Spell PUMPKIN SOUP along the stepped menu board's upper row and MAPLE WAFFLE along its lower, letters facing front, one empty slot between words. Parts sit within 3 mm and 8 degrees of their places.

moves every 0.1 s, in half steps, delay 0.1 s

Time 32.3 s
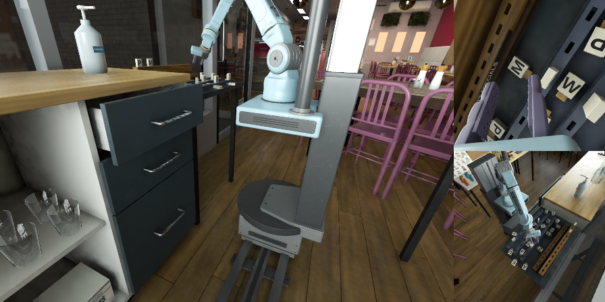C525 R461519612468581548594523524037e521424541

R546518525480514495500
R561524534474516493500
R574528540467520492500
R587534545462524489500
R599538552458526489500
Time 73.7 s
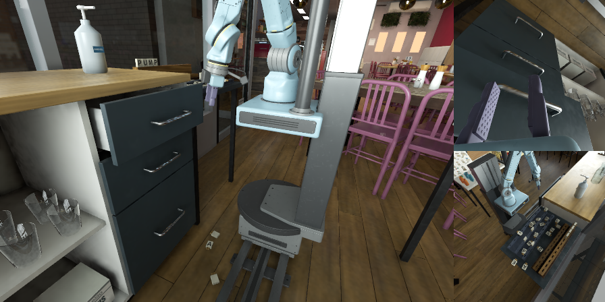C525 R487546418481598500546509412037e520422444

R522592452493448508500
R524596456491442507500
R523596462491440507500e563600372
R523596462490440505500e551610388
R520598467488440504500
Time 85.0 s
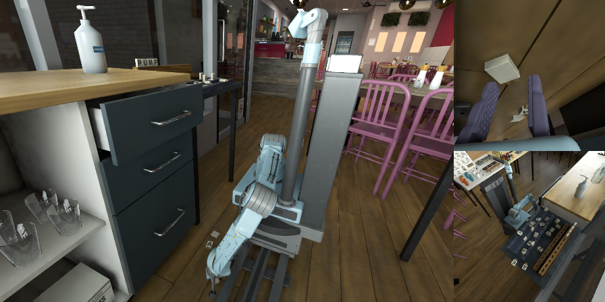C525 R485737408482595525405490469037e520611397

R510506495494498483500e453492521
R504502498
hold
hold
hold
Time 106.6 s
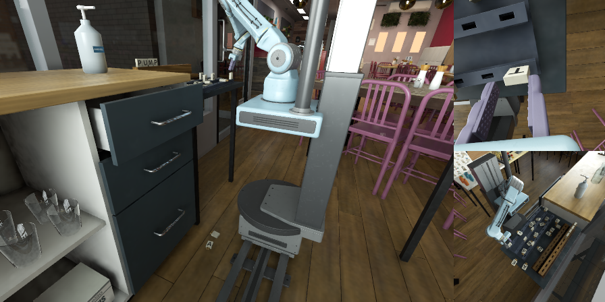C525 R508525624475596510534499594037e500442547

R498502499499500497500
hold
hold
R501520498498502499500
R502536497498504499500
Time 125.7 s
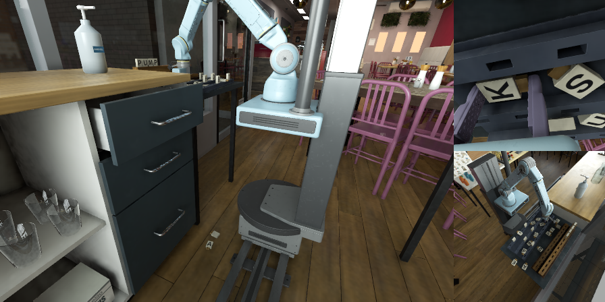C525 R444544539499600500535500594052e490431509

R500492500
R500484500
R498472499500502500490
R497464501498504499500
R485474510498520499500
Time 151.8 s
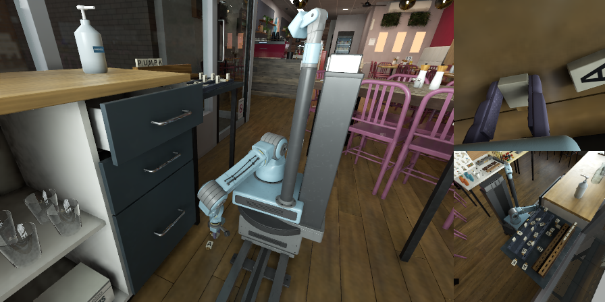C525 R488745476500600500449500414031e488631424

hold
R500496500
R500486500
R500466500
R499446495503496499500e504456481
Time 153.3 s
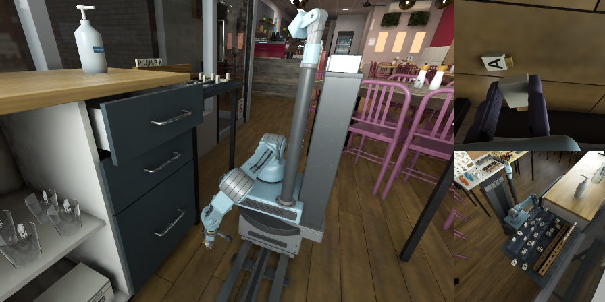C525 R488724436501600500470500405031e507600404

R559504417468554490500e488484509
R552496410468538499500e518486490
R539484407471522506500e535482481
R527474409473514510500e544476477
R517470421478508510500e542478481
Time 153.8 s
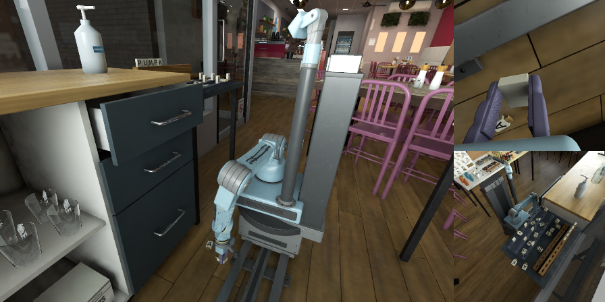C525 R499722414498597474442478422031e512594401

R508474440483506509500e534480486
R502482462489502507500
R501490482493500503500
hold
hold
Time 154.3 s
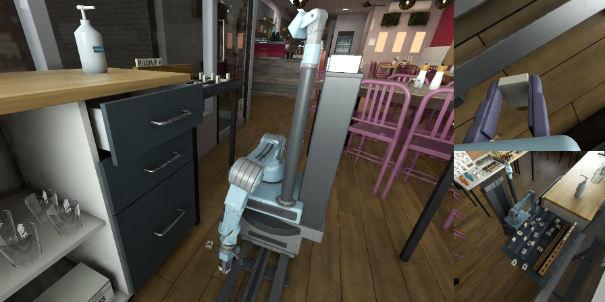C525 R501717402492593463441466427031e517591399

R500500500
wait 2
R500498500
R500492500e504492498
R500484500e504484498
R500478500e504478498
R500472500e500472500
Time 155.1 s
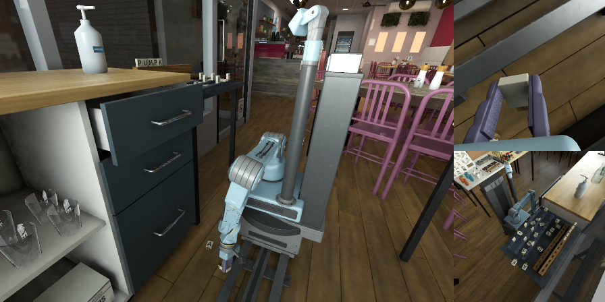C525 R501713402492593463441466427031e517588399

R500466500e500464500
R500460500e499460502
R500454500e499452502
R500454500e499454502
R500462500e500462500
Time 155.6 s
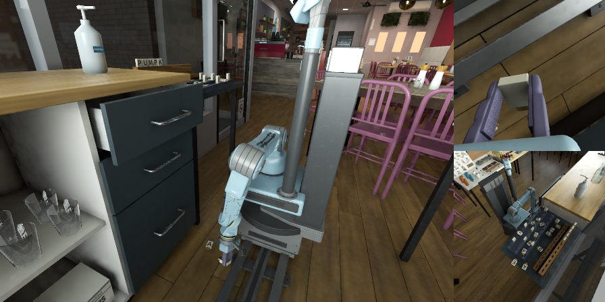C525 R501702402492593463441466427031e517576399

R500466500e500466500
R500468500e500468500
R500468500e500468500
R500468500e500468500
R500468500e500468500
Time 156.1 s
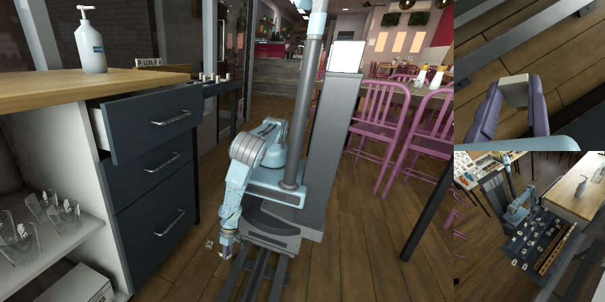C525 R501692402492593463441466427031e517567399

R500466500e500466500
R500466500e500464500
R500468500e500468500
R500470500e500470500
R500472500e501472498
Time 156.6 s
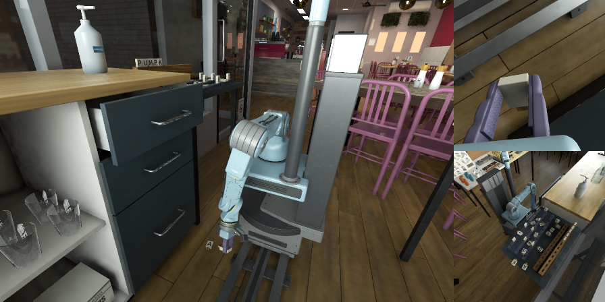C525 R501683402492593463441466427031e517558399

R500464500e500464500
R500464500e500462500
R500468500e500468500
R500470500e500470500
R500470500e500468500
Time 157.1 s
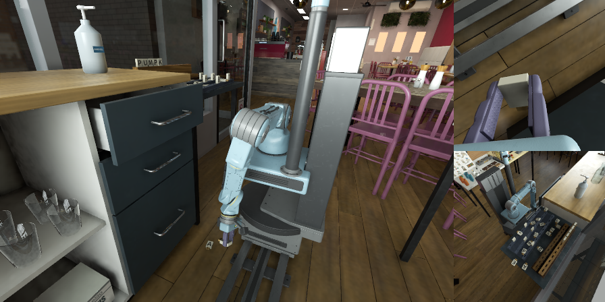C525 R501673402492593463441466427031e517549399

R500470500e500468500
R500468500e500468500
R500468500e500468500
R500470500e501468498
R500466500e500466500
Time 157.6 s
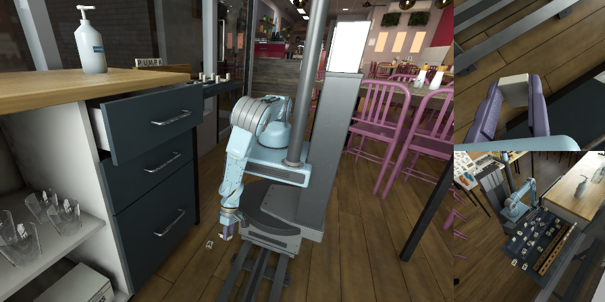C525 R501665402492593463441466427031e517540399

R500466500e500466500
R500468500e500468500
R500468500e500468500
R500470500e500470500
R500472500e501470498
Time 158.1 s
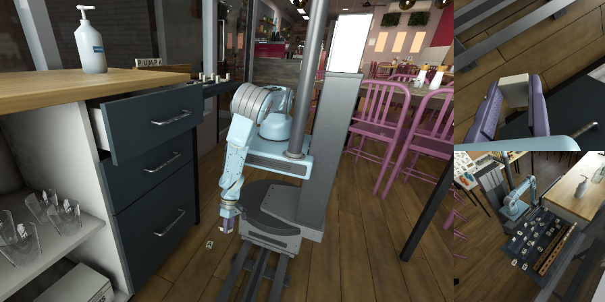C525 R501656402492593463441466427031e517531399

R500466500e500466500
R500466500e500466500
R500466500e500466500
R500466500e500464500
R500468500e500466500
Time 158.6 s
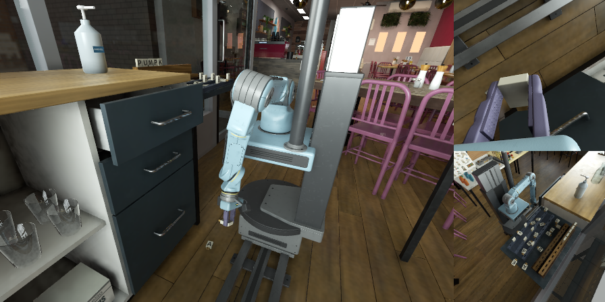C525 R501647402492593463441466427031e517522399

R500470500e500470500
R500468500e500468500
R500468500e500466500
R500470500e500470500
R500470500e500470500
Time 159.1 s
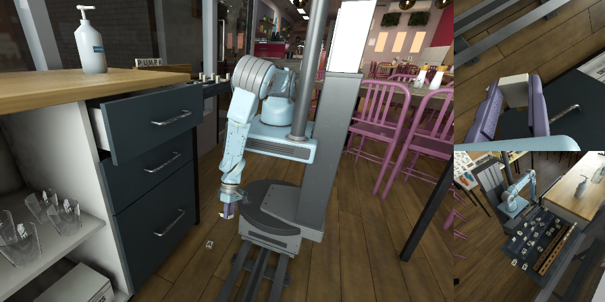C525 R501638402492593463441466427031e517513399

R500470500e500470500
R500470500e500470500
R500472500e501472498
R500466500e500466500
R500466500e500466500
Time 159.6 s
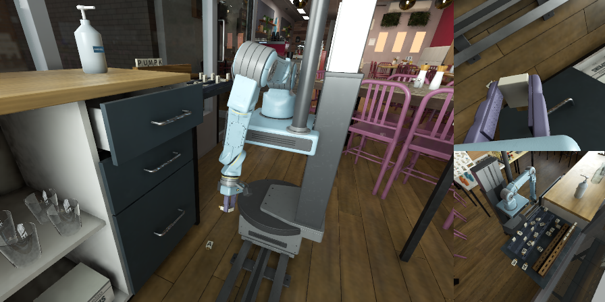C525 R501629402492593463441466427031e517505399

R500468500e500468500
R500468500e500466500
R500468500e500468500
R500468500e500468500
R500470500e501470498
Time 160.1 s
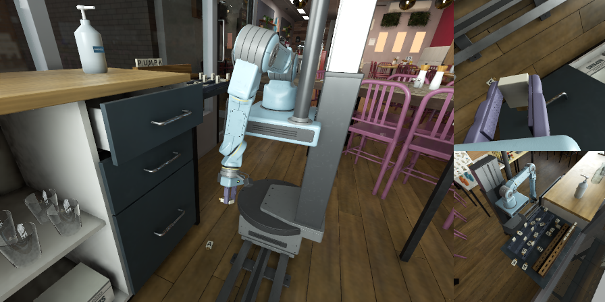C525 R501621402492593463441466427031e517496399

R500474500e499476497
R500482500e498482499
R500488500
Re500494500
hold
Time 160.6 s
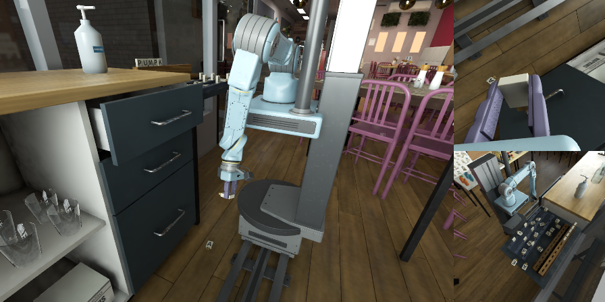C525 R501617402492593463441466427031e517491399

hold
hold
hold
R499492502502504501500
R496482502503508502500
R492458505509516505500
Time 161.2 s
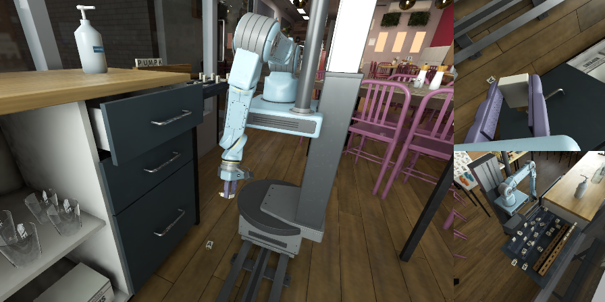C525 R501616402490593464439466428031e518489399

R488432509513526505500e534424502
R484406516520538505500e539394512
R481388524526546504500e536374529
R481382528528548500500e521370547
R481384531528546496500e505378561
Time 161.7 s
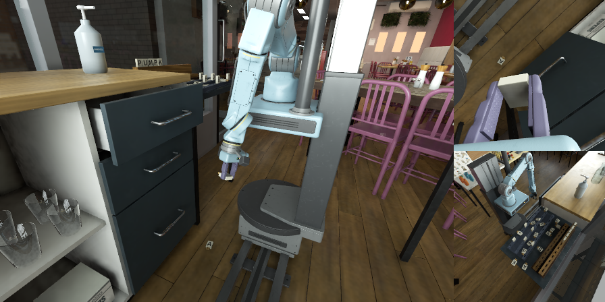C525 R497592406479597486420474446031e526460405

R482388534527544493500
R481390535527542490500e482400580
R480390542525540485500e478412587
R483388548524538479500e476422591
R484388558524536475500e475430592
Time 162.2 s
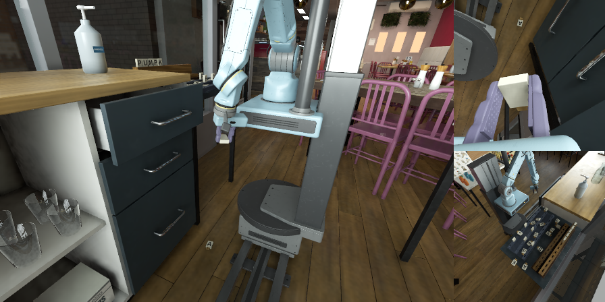C525 R492562417489598517403493478031e522433428

R487392564522532471500e474444590
R487396572520530470500e475452588
R490400578517530468500
R493406582515530467500
R495408586513530466500
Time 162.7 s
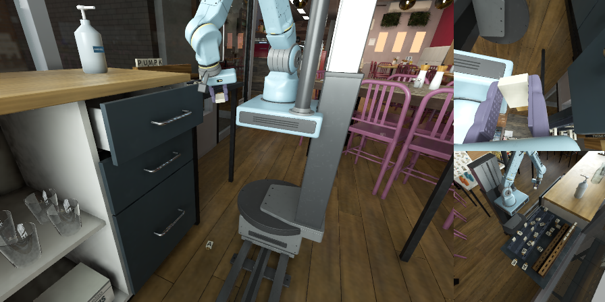C525 R489533436524592532403522509031e517420451

R497416591512530468500
R498422597510530471500
R502432606507532474500
R506444611504532477500
R511466614502534485500
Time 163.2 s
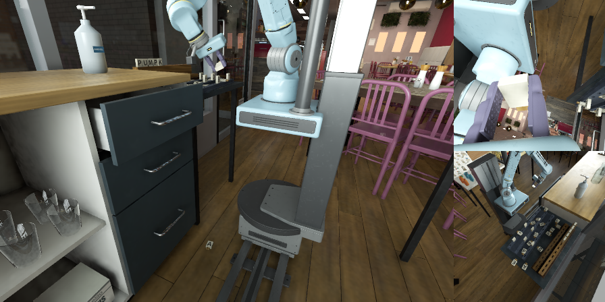C525 R490512462556578527419545538031e517414468

R516484617497536493500
R522498616491536504500
R526502616484536511500
R528502612478536517500
R531504612474536524500
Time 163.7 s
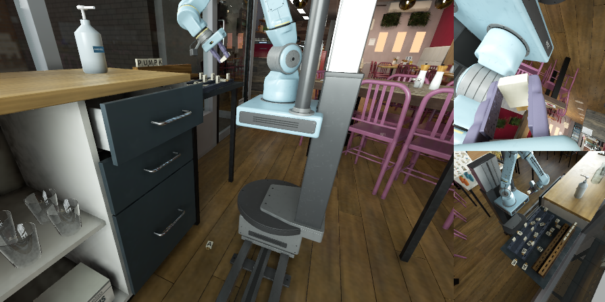C525 R496509497558581495436550559031e522409486

R532504610473538530500
R529504608474538536500
R527504607476538539500
R525502602479536539500
R521502601482536543500
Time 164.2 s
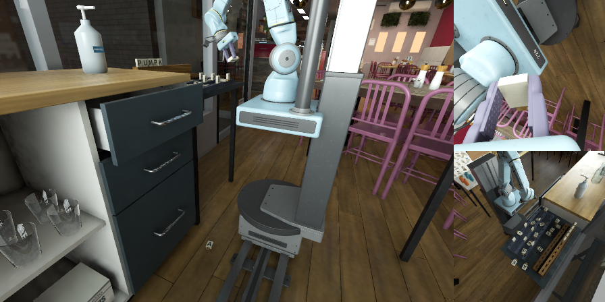C525 R504510524525589461443546568031e530407503

R518502602485536545500
R518502602487538546500
R518500602488538547500
R516500605492540549500
R514500613497544552500
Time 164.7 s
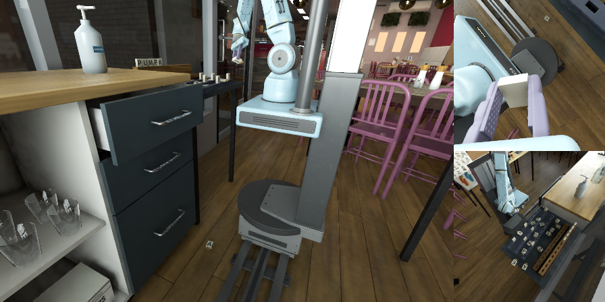C525 R510510556464580451455531584031e530411523

R511500621500546554500
R506506627504550556500
R502514629507552555500
R496526628511552556500
R490534625514552555500
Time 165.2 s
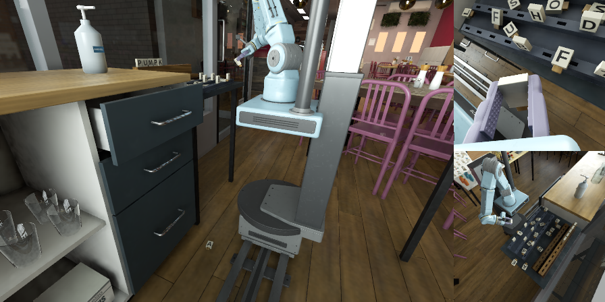C525 R512513591414548484488510599031e536425551

R486542620514554555500
R486546617516554554500
R486544601514546546500
R487536581512538538500
R489522549509524524500
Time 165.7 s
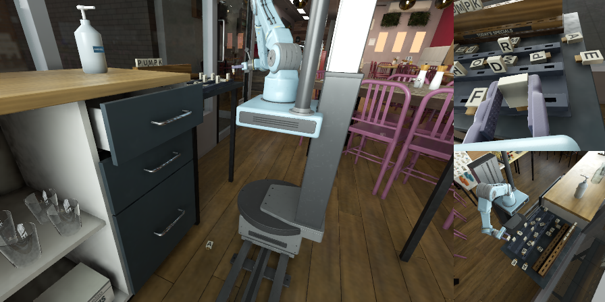C525 R510524618404508527527500596031e542447574

R491510523504512512500
R492502505
R494502499499500502500
hold
hold
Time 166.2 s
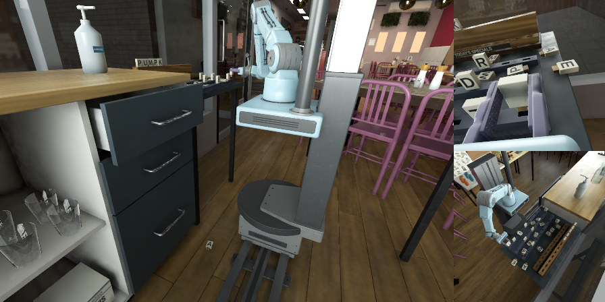C525 R509526623407499536536500593031e542451577

hold
hold
R500502500
R498506499
R497510498
R497512498499498497500
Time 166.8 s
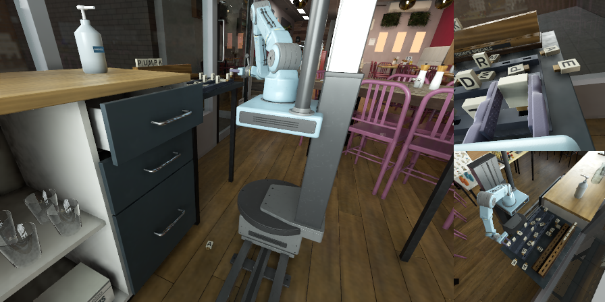C525 R508527623407499536536500593031e542452577

R497512498
R498510499e491510504
R498510499
R499512502
R500512500
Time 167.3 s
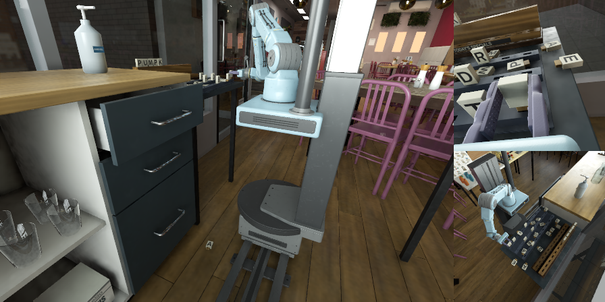C525 R508530623406500535535500594031e540454578

R500512500
R500510500
R500510500
hold
R500504500
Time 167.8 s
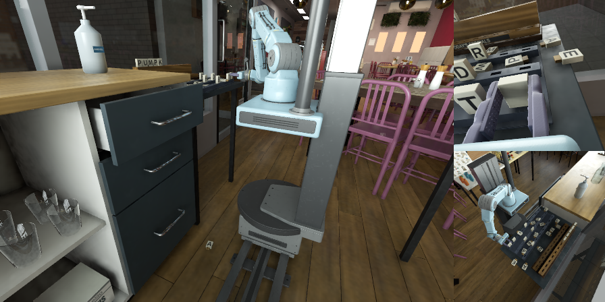C525 R508533623406500535535500594031e541456579

hold
hold
R500500500500500500510
R500500500500500500506
hold
R500500500
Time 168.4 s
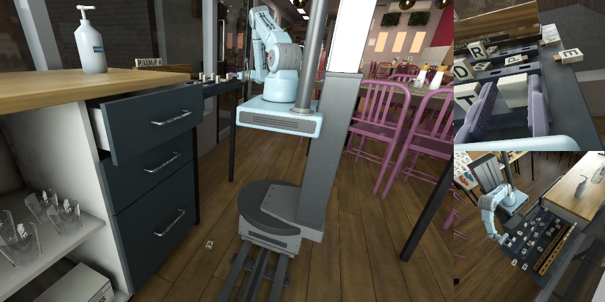C525 R508533623406500535535500594037e541456580

hold
hold
R505494499
R511490497
R519484495501500498500
R522478495499500495500
